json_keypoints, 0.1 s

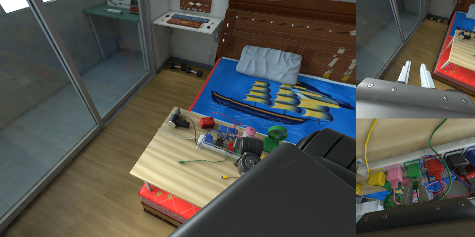R 312 -587 866, 29 -51 -81, 86 50 0, 14. L 573 327 1147, 65 -44 -62, -66 -72 -19, 25. Base. Head -35 48. Camera 115 -45 1601, 55 -38 -74, -57 -82 0
{"right": {"points": [276.7, -525.9, 963.3, 297.1, -595.7, 866.3, 326.9, -578.3, 866.2]}, "left": {"points": [494.7, 379.3, 1221.5, 558.0, 310.5, 1142.9, 588.2, 343.4, 1151.5]}, "base": [0.0, 0.0, 0.000], "head": [-0.611, 0.837]}

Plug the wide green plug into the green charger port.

{"right": {"points": [277.2, -525.3, 957.2, 300.8, -593.3, 860.3, 324.3, -579.6, 860.2]}, "left": {"points": [494.7, 379.5, 1221.3, 558.0, 310.7, 1142.7, 588.2, 343.6, 1151.4]}, "base": [0.0, -0.1, 0.000]}
